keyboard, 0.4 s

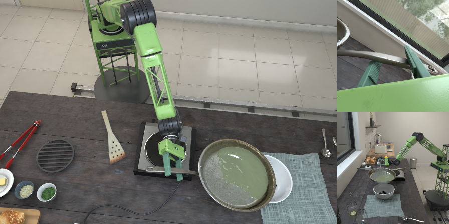R 49 1016 386, 7 -5 -100, -68 -73 -1, 59. Base. Camera 1255, 2 83 56, 100 -3 0

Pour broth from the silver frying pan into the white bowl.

> d4 r11 i1 j2 x5
